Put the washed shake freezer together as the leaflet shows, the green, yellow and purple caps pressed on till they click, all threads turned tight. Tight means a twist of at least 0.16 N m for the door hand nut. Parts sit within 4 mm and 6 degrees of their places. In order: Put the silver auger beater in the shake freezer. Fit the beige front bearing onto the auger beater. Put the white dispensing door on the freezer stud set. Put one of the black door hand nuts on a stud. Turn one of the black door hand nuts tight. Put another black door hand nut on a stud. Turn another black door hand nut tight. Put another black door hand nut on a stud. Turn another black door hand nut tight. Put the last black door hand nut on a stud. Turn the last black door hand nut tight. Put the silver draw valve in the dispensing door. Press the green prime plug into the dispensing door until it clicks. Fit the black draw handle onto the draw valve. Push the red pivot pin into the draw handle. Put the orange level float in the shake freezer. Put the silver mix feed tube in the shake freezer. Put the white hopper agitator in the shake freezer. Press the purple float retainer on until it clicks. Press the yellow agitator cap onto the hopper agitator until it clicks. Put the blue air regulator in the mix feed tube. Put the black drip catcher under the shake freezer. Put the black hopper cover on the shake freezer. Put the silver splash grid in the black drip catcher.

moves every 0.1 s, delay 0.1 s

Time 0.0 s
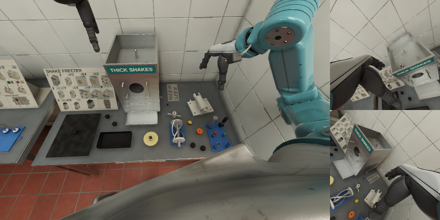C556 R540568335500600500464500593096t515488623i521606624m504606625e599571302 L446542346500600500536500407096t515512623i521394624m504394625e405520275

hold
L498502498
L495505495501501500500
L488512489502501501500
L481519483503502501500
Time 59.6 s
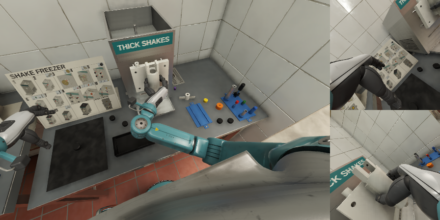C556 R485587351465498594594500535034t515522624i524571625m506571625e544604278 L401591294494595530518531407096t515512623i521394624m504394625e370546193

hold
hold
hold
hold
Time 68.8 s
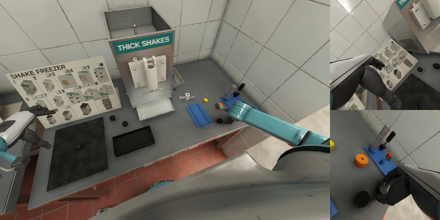C556 R592649336500600500581500559026t515524624i524564626m506564625e615578266 L401591294494595530518531407096t515512623i521394624m504394625e370546194

R500499500
R500495500t501513497i499493498m500496498
R499488500501500500500m500495498
R496478500502499499500t502512497i499492498e508488503
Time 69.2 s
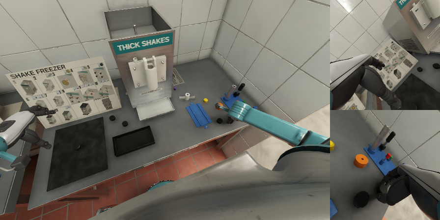C556 R592647336500600500581500559023t515527624i524564625m506565624e616577266 L401591294494595530518531407096t515512623i521394624m504394625e370546194

R493471501504497498500t502513497m500494498
R485469502507494496500
R477472502510492495500t502515496i498491497m500494498
R472476502513490494500t503517496i498490497m500493498
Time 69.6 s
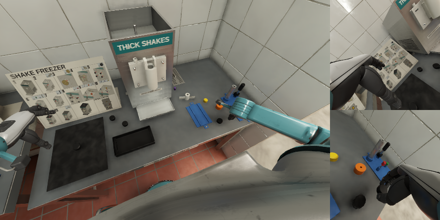C556 R587635337504600508577492563023t515527624i524563625m506565624e618574268 L401591294494595530518531407096t515512623i521394624m504394625e370546194

R471480503514489494500t503517495
R471482503514489494500
R471482503514489494500
R471482503514489494500
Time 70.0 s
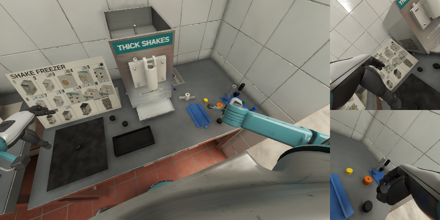C556 R575626339510595529565472571022t515527624i524563625m506565625e615578268 L401591294494595530518531407096t515512623i521394624m504394625e370546194

R471483503514489494500e492509504
R471483503514489494500
R472482503514489494500
R472483503514489493500
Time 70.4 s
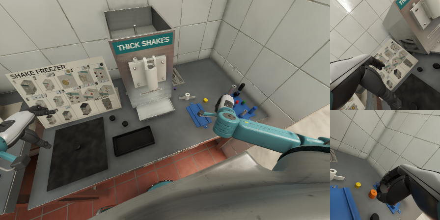C556 R563618341511586550549451572022t515527624i524563626m506565625e611582269 L401591294494595530518531407096t515512623i521394624m504394625e370546194

R472483503514489493500
R472483503514489494500
R472483503514489494500
R472483503514488494500
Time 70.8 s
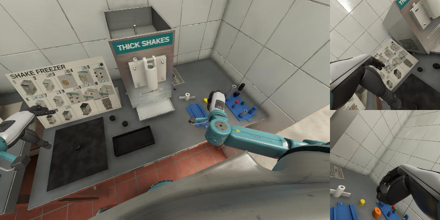C556 R549609343509570571530431565022t515527624i524563626m506565625e607587270 L401591294494595530518531407096t515512623i521394624m504394625e370546194

R472483504514488494500
R473483504514489494500e493503509
R473483504514489494500
R473484504514489494500
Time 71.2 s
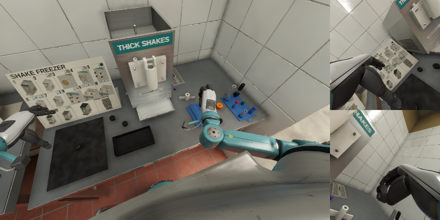C556 R537601345502553585513416553022t515527624i524563626m506565625e604589273 L401591294494595530518531407096t515512623i521394624m504394625e370546194

R473484504514489494500
R473483504514488494500
R473483504514488494500
R473483504514489493500
